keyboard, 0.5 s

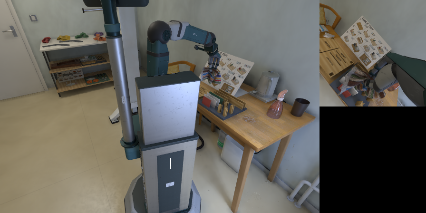R 337 439 1080, -1 100 0, 77 1 64, 4, tips 15 27 124, 21 46 124, 5 46 126. Base. Camera 1475, -1 56 83, 100 2 0

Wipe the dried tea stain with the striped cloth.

> d97 f2 s67 e12 x4
